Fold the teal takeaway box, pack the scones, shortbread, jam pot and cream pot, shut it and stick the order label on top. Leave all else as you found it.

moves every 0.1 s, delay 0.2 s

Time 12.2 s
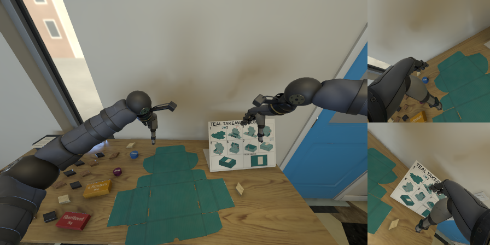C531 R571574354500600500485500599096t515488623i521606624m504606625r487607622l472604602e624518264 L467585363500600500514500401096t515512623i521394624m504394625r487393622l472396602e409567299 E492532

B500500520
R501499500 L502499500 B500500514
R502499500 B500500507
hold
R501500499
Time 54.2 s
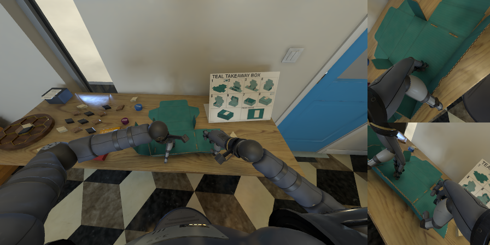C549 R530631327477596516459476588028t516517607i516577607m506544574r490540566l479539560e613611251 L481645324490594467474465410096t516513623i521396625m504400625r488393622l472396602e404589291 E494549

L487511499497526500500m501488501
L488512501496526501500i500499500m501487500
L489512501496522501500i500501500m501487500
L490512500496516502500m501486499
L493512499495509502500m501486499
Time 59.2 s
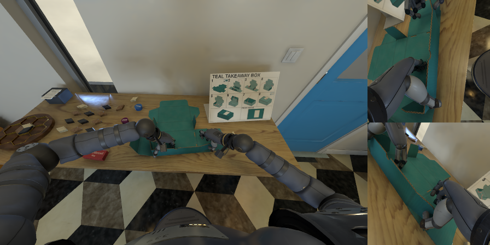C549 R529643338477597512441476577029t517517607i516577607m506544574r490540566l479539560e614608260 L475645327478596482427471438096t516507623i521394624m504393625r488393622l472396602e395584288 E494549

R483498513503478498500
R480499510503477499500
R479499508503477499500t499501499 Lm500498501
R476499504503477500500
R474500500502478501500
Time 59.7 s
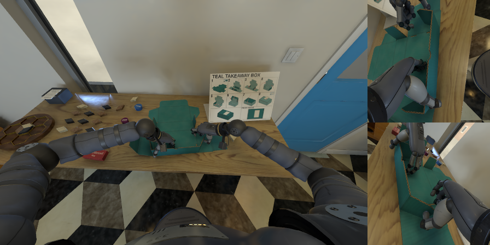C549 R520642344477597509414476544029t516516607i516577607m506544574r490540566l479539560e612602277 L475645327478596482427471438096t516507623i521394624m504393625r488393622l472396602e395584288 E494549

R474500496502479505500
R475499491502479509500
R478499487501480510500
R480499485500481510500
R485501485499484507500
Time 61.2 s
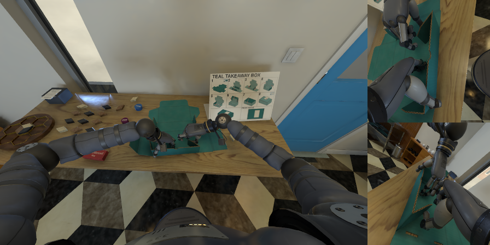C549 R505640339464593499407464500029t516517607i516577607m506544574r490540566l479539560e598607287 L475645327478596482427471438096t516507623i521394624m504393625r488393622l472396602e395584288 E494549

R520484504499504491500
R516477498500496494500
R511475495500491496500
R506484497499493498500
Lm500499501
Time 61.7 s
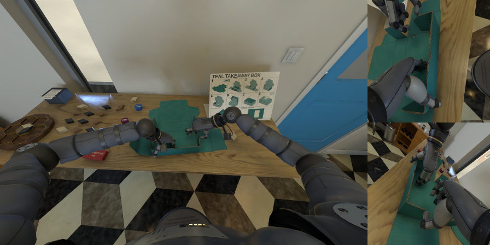C549 R516633342478598503403478510029t516517607i516577607m506544574r490540566l479539560e607599287 L475645327478596482427471438096t516507623i521394624m504393625r488393622l472396602e395584288 E494549

hold
hold
hold
hold
hold
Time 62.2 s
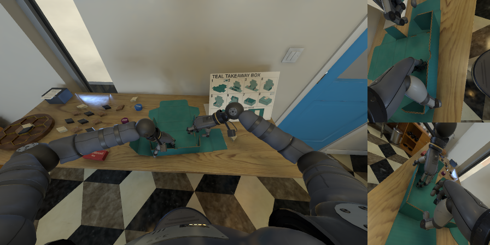C549 R517630341479598501402479506029t516517607i516577607m506544574r490540566l479539560e607597289 L475645327478596482427471438096t516507623i521394624m504393625r488393622l472396602e395584288 E494549

R499501501
hold
hold
hold
hold
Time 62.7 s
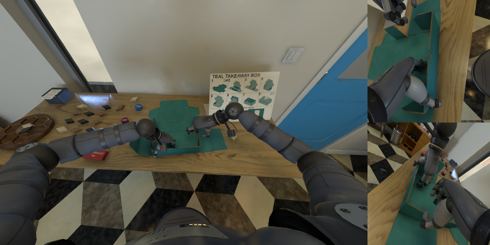C549 R517630340479598501402479506029t516517607i516577607m506544574r490540566l479539560e607597289 L475645327478596482427471438096t516507623i521394624m504393625r488393622l472396602e395584288 E494549

hold
Lm499500502
hold
hold
R499501502
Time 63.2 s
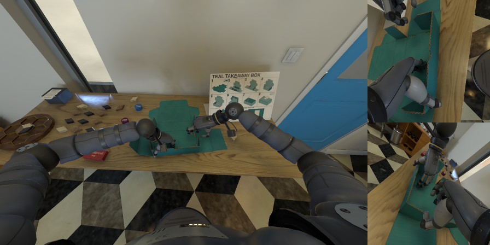C549 R517630340479598501402479506029t516517607i516577607m506544574r490540566l479539560e607597289 L475645327478596482427471438096t516507623i521394624m504393625r488393622l472396602e395584288 E494549

R500501503500499500500t500502500i500498500
R511502508500496500500t501510500i501495500 Lm500500502
R525502516500492500500t501505500
R539503524500488500500t500503500i500495501
R548504529499484500500i500495501
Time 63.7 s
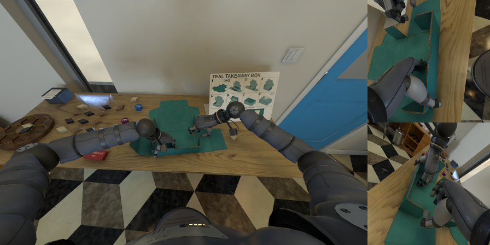C549 R520630342479598500402479501021t517522607i517573607m506544574r490540566l479539560e608597289 L475645327478596482427471438096t516507623i521394624m504393625r488393622l472396602e395584288 E494549

R551507529499483499500i500496500
R550511528500485499500t501503500
R546523521500489497500
R540535513501494496500t501502499i501496499m500500499r500500499l500500499
R528539507501497496500i500499500m500499500r499500500l500499500
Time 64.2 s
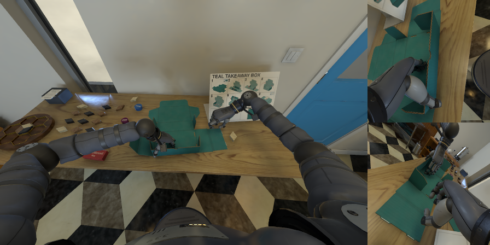C549 R546634356480598495405479475016t517524607i517568608m506544574r490540566l479539560e605592295 L475645327478596482427471438096t516507623i521394624m504394625r488393622l472396602e395584288 E494549

R516535503t500501499i501498499e495503502
R506522502500500498500t500501500i500501500r500500501
R501509502
hold
Rl500501500
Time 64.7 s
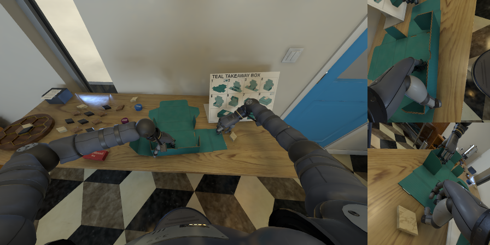C549 R557650358484599495406484471013t517527606i518566607m506543574r490540566l478539560e602593297 L475645327478596482427471438096t516508623i521394624m504394625r488393622l472396602e395584288 E494549

Lm500500501
hold
hold
hold
hold
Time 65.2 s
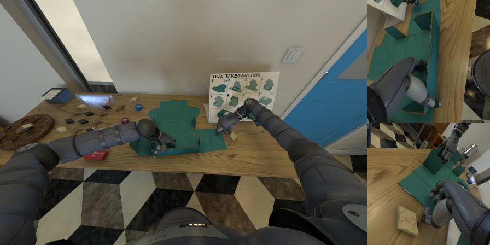C549 R557650358485599495406484471013t517527606i518566607m506543574r490540566l478539560e602594297 L475645327478596482427471438096t516508623i521394624m504393625r488393622l472396602e395584288 E494549

hold
hold
Lm500500502
hold
hold
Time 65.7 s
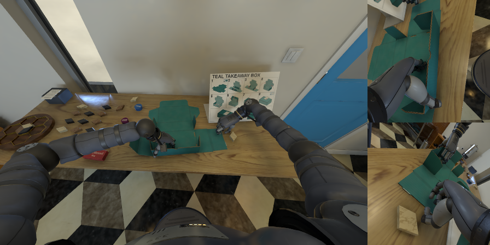C549 R557650358485599495406484471013t517527606i518566607m506543574r490540566l478539560e602594297 L475645327477596482427471438096t516508623i521394624m504393625r488393622l472396602e395584288 E494549

hold
hold
hold
hold
Lm500500503
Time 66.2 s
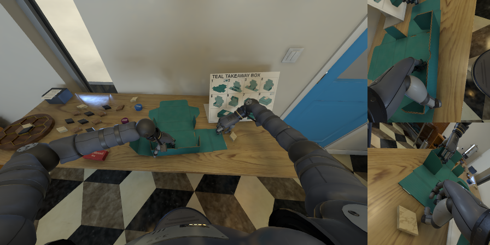C549 R557650358485599495406484471013t517527606i518566607m506543574r490540566l478539560e602594297 L475645327477596482427471438096t516507623i521394624m504393625r488393622l472396602e395584288 E494549

hold
hold
hold
hold
hold
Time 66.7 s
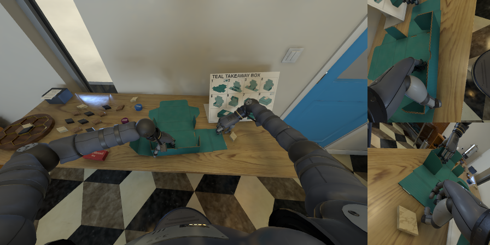C549 R557650358485599495406484471013t517527606i518566607m506543574r490540566l478539560e602594297 L475645327478596482427472438096t516507623i521394624m504394626r488393622l472396602e395584288 E494549

hold
Lm499500501
hold
hold
hold
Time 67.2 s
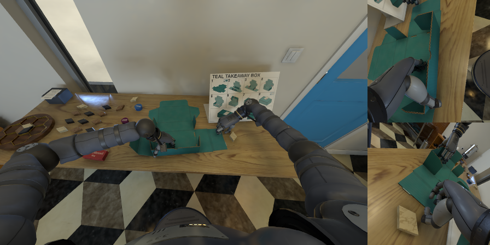C549 R557650358485599495406484471013t517527606i518566607m506543574r490540566l478539560e602594297 L475645327478596482427472438096t516507623i521394624m504394626r488393622l472396602e395584288 E494549

hold
hold
Lt499499500m500500501
hold
hold
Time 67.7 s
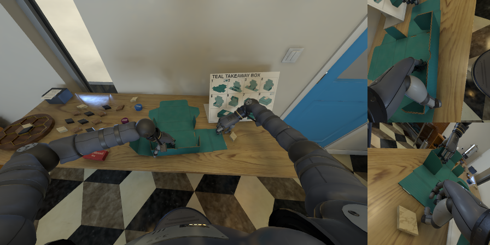C549 R557650358485599495406484471013t517527606i518566607m506543574r490540566l478539560e602594297 L475645327478596482427471438096t516507623i521394624m504394625r488393622l472396602e395584288 E494549

hold
Lt499500501
Lm500500502
hold
hold
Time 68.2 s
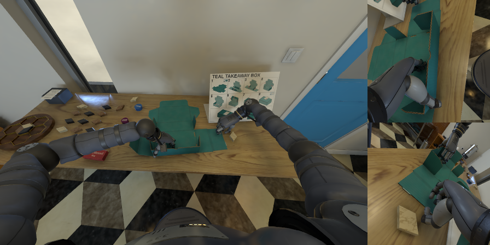C549 R557650358485599495406484471013t517527606i518566607m506543574r490540566l478539560e602594297 L475645327477596482427471438096t515509623i521394624m504393625r488393622l472396602e395584288 E494549

Lt499499499
hold
hold
hold
Lt500500501m500500502
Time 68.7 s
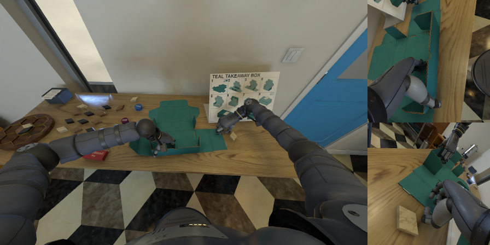C549 R557650358485599495406484471013t517527606i518566607m506543574r490540566l478539560e602594297 L475645327477596482427471438096t515508623i521394624m504394625r488393622l472396602e395584288 E494549

hold
hold
Lt500499500m500500503
Lt500498500
Lt500499500
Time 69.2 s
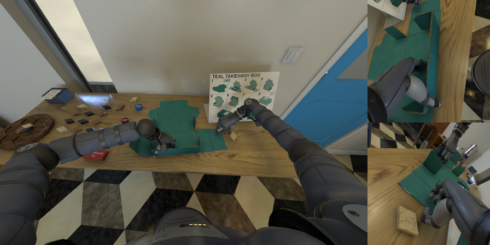C549 R557650358485599495406484471013t517527606i518566607m506543574r490540566l478539560e602594297 L475645327477596482427471438096t515509623i521394624m504393625r488393622l472396602e395584288 E494549

Lt500499500
hold
Lm500499501
hold
hold
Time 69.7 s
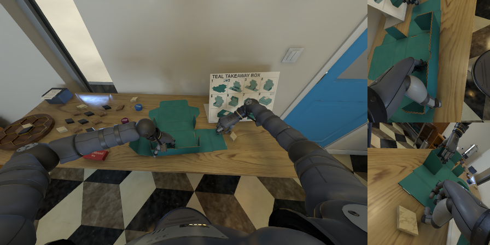C549 R557650358485599495406484471013t517527606i518566607m506543574r490540566l478539560e602594297 L475645327478596482427472438096t516508623i521394624m504394626r488393622l472396602e395584288 E494549

hold
hold
hold
hold
hold
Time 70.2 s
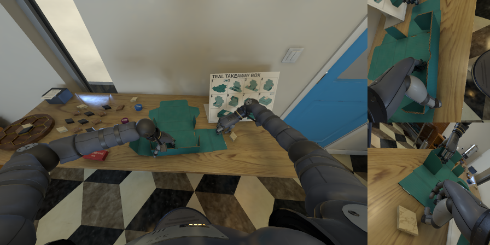C549 R557650358485599495406484471013t517527606i518566607m506543574r490540566l478539560e602594297 L475645327478596482427472438096t516508623i521394624m504394626r488393622l472396602e395584288 E494549

Lm500499501
hold
hold
hold
Lm499499501
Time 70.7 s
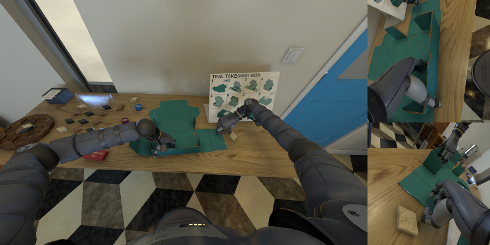C549 R557650358485599495406484471013t517527606i518566607m506543574r490540566l478539560e602594297 L475645327478596482427471438096t516508623i521394624m504394625r488393622l472396602e395584288 E494549

hold
hold
R499511502
R498519502
R494515501500500499500
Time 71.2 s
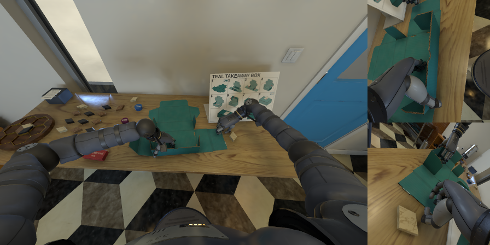C549 R557650358485599495406484471013t517527606i518566607m506543574r490540566l478539560e602594297 L475645327477596482427471438096t516508623i521394624m504393625r488393622l472396602e395584288 E494549

R490504501
R490500500500500499500t499499501
R492495501500499499500t499500501 Lm500500502
R492489501500499499500
R491482501500500499500
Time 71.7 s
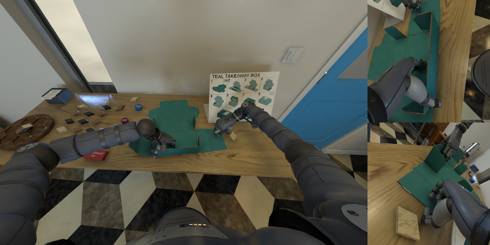C549 R555654358487599496405486471015t518525607i518566607m506543574r490540566l478539560e600595297 L474645327477596482427471438096t516508623i521394624m503394625r488393622l472396602e395584288 E494549

R486475501500502501500t499503498
R480470501499505503500t498504497 Lm501497502
R472473500499507504500t498505497
R466480499499509504500
R461491497499510499500t499505498 Lm502494501
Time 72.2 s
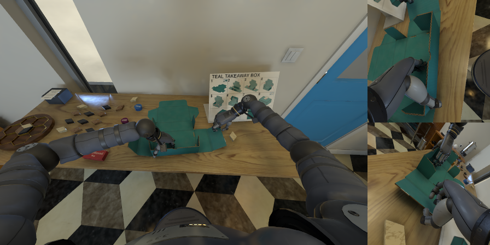C549 R550641358486599497404485476016t518524607i518566607m506543574r490540566l478539560e602593296 L474645327477596482427471438096t516508623i521394624m503396625r488393622l472396602e394584288 E494549

R458502495500509494500t499504500e497502501
R461513493501506489500 Lm502494501
R470519491500503487500t501499505 Lm502494500
R484515494500501491500t503496506 Lt499499500m502493500
Rt502498503 L497512497495501504500
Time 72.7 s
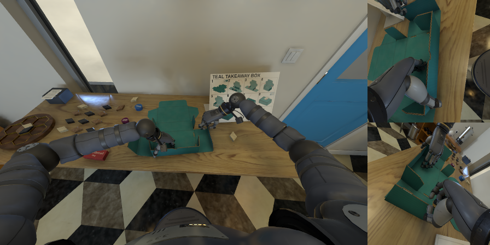C549 R532639355496600500401496490009t515531603i518566607m506543574r490540566l478539560e603593297 L475645327477596482427471438096t516508623i521394624m504396626r488393622l472396602e395584288 E494549

R500501501t502498501 L497512497
Lt498499500m502492500
Lm502491500
R499501502
hold
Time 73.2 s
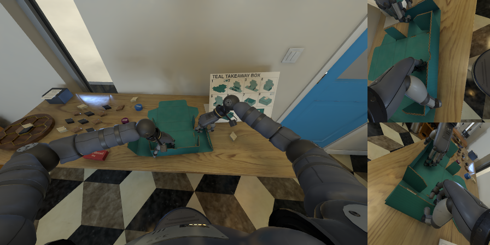C549 R529640354501600500400501491013t518527607i518567607m506543574r490540566l478539560e601594298 L474645327477596482427471438096t516507623i521394624m504396625r488393622l472396602e395584288 E494549

Lm502490500
Lt498499501
Rt500500499 Lm501489500
hold
Lm502489499
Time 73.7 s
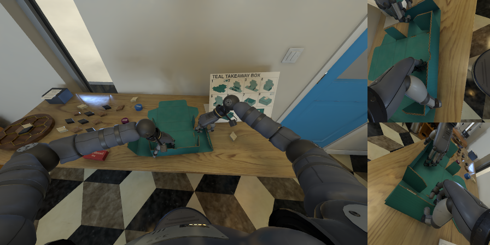C549 R529640354501600500400501491013t518527607i518567607m506543574r490540566l478539560e601594298 L474645327477596482427471438096t516508623i521394624m504396626r488393622l472396602e395584288 E494549

Lt498499500m502488499
hold
hold
Lt499500499
Lm502487498
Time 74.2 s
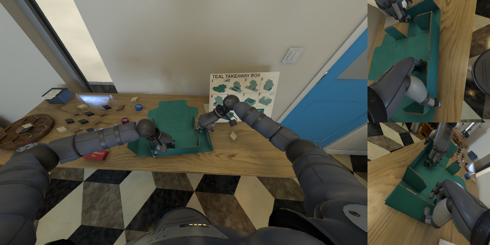C549 R529640354501600500400501491013t518526606i518567607m506543574r490540566l478539560e601594298 L474645327477596483427471438096t515508623i521394624m504395626r488393622l472396602e395584288 E494549

Lt500500499
Rt499501500 Lt500499501
Lt501499501m501486498
hold
hold
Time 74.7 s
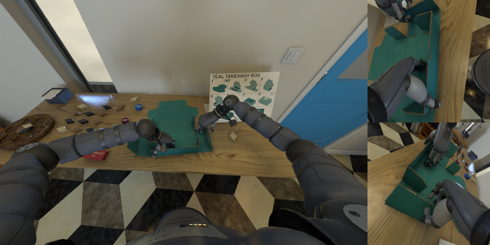C549 R529640354501600500400501491013t517527606i518567607m506543574r490540566l478539560e601594298 L474645327477596482427471438096t515508623i521394624m504395625r488393622l472396602e395584288 E494549

hold
Lm501486498
hold
hold
hold
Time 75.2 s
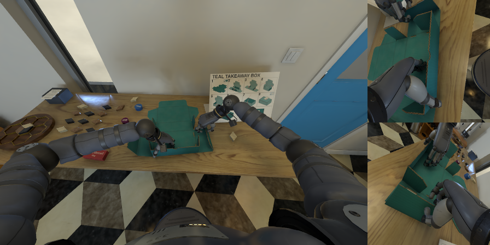C549 R529640354501600500400501491013t517527607i518567607m506543574r490540566l478539560e601594298 L474645327477596482427471438096t516508623i521394624m504394625r488393622l472396602e395584288 E494549

Lm501485498
hold
R501502502501500500500i500496501 Lt499500500
R505501501506500501500
R510500501511500502500i500495500
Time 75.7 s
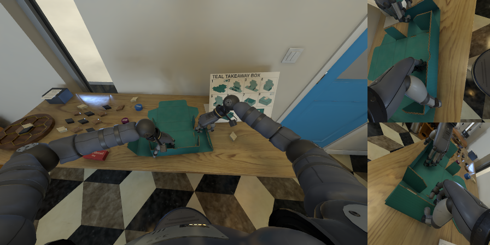C549 R529640354501600501400501491013t517527607i518566607m506543574r490540566l478539560e601594298 L474645327477596482427471438096t516507624i521394624m504394625r488393622l472396602e395584288 E494549

R512499500513500502500i501494500m500501500
R512499500513499502500t501500500i501494500 Lm501484497
R511500501513499502500i501495500
R509500501512500501500i501494500
R506501501507500501500i500495500
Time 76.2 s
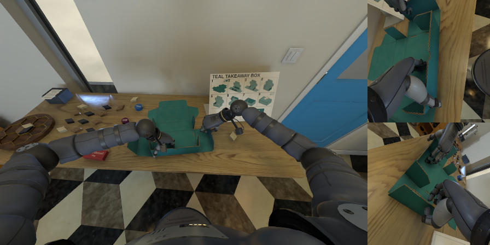C549 R535639354497597522400499490009t517527607i519558608m506544574r490540566l478539560e609594290 L474645327477596482427471438096t515508623i521394624m504394625r488393622l472396602e395584288 E494549

Rt500501499i500499499
Rt500506498i500497497m500500498r500500498l501500499
R497498503499500498500t501511496i502493494m500500497r500500497l501500497
R491488502500502494500t502515494i503489492m500500497r500500497
R484480501501503490500m500500497r500500497l501500497 Lt500500499m502483497
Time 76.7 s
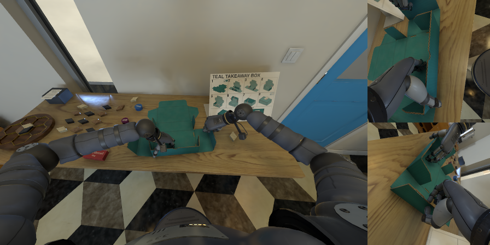C549 R537639354496595531400499490003t517530605i519552606m506544573r490540565l479539559e613593285 L474645327477596482427471438096t515508623i521394624m504394625r488393622l472396602e395584288 E494549

R478476500501504489500t502513494i502489494m500500497r500500497
R475476500500504490500i503488493m500500497r500500497l500500498 Lt500499500
R472480500500503491500t502513493i503487492m500500497r500500497l500500498
R470484500500502492500m500500497l500500498
R467488500501503492500m500500497r500501497l500501498
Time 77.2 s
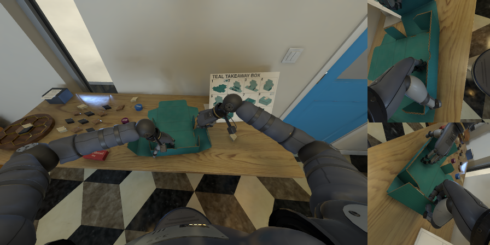C549 R527627353515594532402517496000t517535606i520549607m507544568r490540561l479540555e607590295 L474645327477596482427471438096t516508623i521394624m504394625r488393622l472396602e395584288 E494549

R472492501501502494500
R491496502500500501500i503487490m500500497l500501498
R512500504498498508500m500501498r499501498 Lm501484498
R528504506498496513500
R535507506498495516500
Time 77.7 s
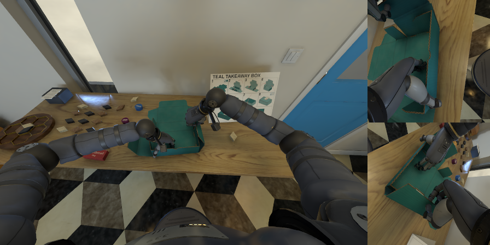C549 R517621352522592533403524498000t517535606i520549607m507544564r490541557l479541552e596590304 L475645327477596482427471438096t516507623i521394624m505393625r488393622l472396602e396584288 E494549

R534509506498495516500r500502499l500501499
R527509506498496513500
R515506505
R505502503500500502500
hold
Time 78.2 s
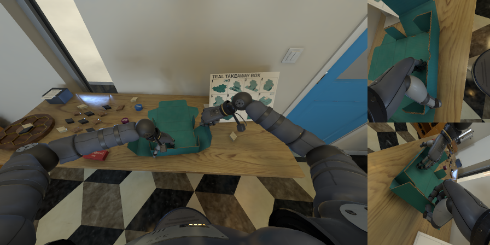C549 R531625354496595530401499490000t518535606i520549607m507545563r490543556l478542551e611590291 L474645327477596482427471438096t516507623i521394624m504394625r488393622l472396602e395584288 E494549

hold
hold
hold
R501501503
R502502504
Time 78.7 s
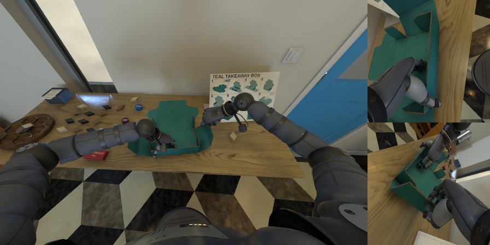C549 R532625354495595531401498490000t518535606i520549607m507545563r490543555l478542550e612590290 L474645327477596482427471438096t516507623i521394624m504394625r488393622l472396602e395584288 E494549

hold
Lm501483497
R501501503
hold
hold
